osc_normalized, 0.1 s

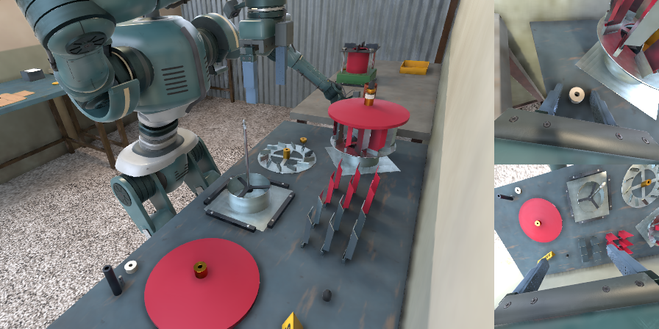R 405 -98 391, 0 0 -100, 0 100 0, 110. L 475 551 19, 67 -37 -65, -49 -87 -1, 52. Base. Camera 663 -596 561, -46 72 -52, 86 51 -6

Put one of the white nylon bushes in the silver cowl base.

[0.000, 0.000, 0.000, 0.000, 0.000, 0.000, -1.00, 0.000, 0.000, 0.000, 0.000, 0.000, 0.000, 0.79, 0.000, 0.000, 0.000]
